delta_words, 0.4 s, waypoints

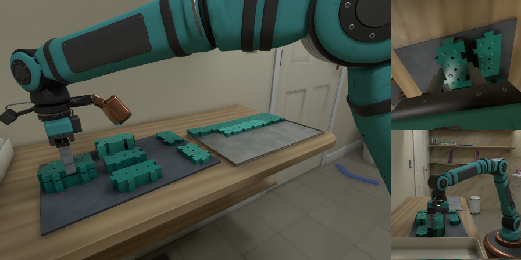R -321 257 455, 0 100 0, -58 0 81, 55. Camera 316, -1 36 93, 100 2 0

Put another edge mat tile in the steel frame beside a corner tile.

R right 39 up 32 away 27 ccw 19 close 8
